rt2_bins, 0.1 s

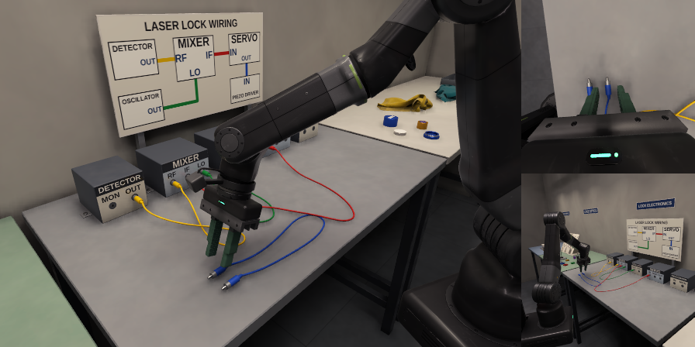R 282 484 44, -14 31 -94, 91 42 0, 34. Base. Camera -213 598 462, 83 -33 -44, -37 -93 0

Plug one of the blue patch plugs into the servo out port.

0 127 128 123 128 128 128 177 128 128 128
